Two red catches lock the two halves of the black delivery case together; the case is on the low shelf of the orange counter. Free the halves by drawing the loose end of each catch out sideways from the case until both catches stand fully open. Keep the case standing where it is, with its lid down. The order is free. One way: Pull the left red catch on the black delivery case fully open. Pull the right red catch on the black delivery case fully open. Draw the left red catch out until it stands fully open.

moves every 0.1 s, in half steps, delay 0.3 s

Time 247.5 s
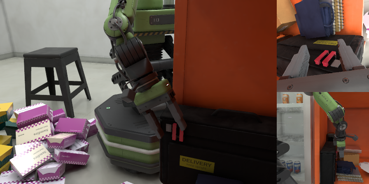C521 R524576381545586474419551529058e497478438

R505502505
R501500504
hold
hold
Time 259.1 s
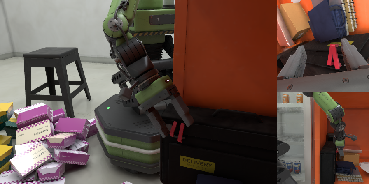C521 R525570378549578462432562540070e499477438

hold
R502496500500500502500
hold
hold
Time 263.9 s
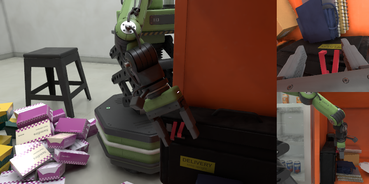C521 R529578376542586471422551536071e503487440

R499482494494502501500
R498488499496502501500
R494494501
R489496505
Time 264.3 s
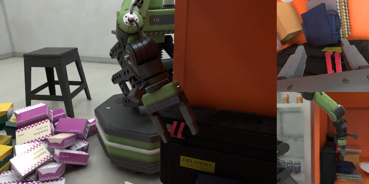C521 R528574374540585466422551536071e505480437

R478492510495504497500
R466480511490510494500
R453458512488510493500
R450444515487506491500
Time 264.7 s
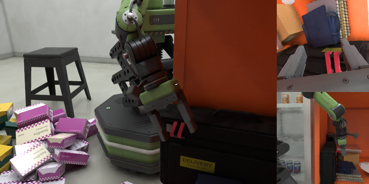C521 R526573374539585464422551536070e506477437

R469458510
R488484503
hold
hold
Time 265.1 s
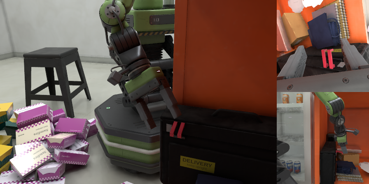C521 R516564377541579454427559536070e502468436

R482472511493496496524
R462448520484492494500
R447438526480492493500
R445440528477492491500e434478515
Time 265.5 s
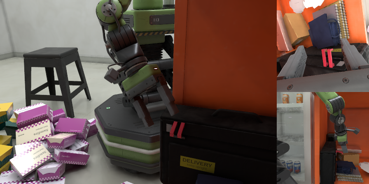C521 R515561377543577453428560533070e499465436

R447450528479492491500
R454460524483494490500
R475478515490496494500
hold
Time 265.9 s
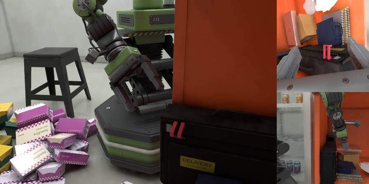C521 R504550382549568445430568521094e490460438

hold
hold
hold
hold
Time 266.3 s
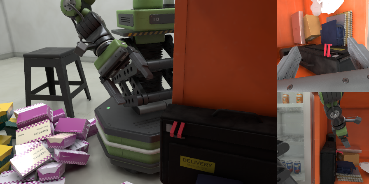C521 R500547384553563443431571515094e482459440

hold
hold
hold
hold
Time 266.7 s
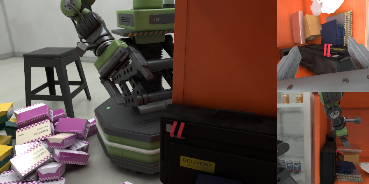C521 R500547384553563443431571515094e482459440

hold
hold
hold
hold
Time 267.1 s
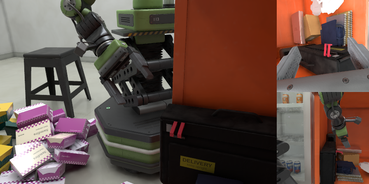C521 R500547384553563443431571515094e482459440

done
